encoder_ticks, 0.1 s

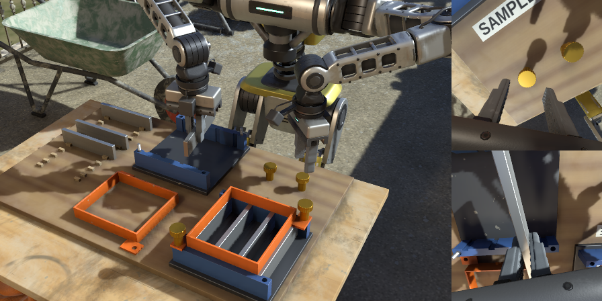R joints 119 8 -125 85 -55 67 52, 458 -20 124, -2 -1 -100, -15 99 0, 10. L joints 112 52 -117 115 -81 76 11, 400 219 97, 0 0 -100, -73 -68 0, 46. Torso joints 391. Base. Camera 1321 525 781, -72 -39 -57, -47 88 -1
3398,2134,630,3011,1424,2813,2640,10,3325,2642,717,3352,1123,2917,2176,46,391,0,0,2048

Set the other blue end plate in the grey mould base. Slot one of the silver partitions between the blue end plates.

3398,2089,627,3012,1440,2790,2759,0,3324,2642,717,3352,1123,2917,2176,46,391,0,0,2048
